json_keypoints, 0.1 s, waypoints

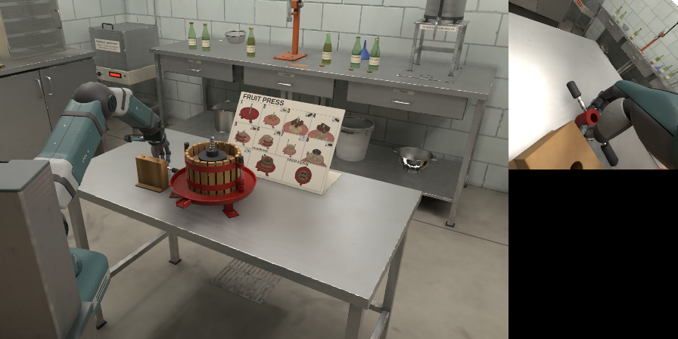R 782 -86 35, 0 0 -100, 99 -14 0, 29, tips 16 24 124, 21 67 125, 4 68 125. Base. Camera -631 -428 716, 90 0 -44, 0 -100 1
{"arm": {"points": [782.5, -86.3, 154.7, 758.3, -83.1, 34.7, 806.7, -89.8, 34.7], "thumb": [15.5, 23.8, 124.1], "index": [20.9, 67.3, 125.1], "middle": [3.7, 68.0, 125.2]}, "base": [0.0, 0.0, 0.000]}

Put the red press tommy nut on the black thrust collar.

{"arm": {"points": [782.7, -86.6, 214.7, 765.6, -84.0, 94.7, 799.3, -88.9, 94.7], "thumb": [16.6, 41.5, 120.0], "index": [20.7, 56.7, 122.1], "middle": [4.2, 61.4, 123.7]}, "base": [-0.1, 0.0, 0.000]}
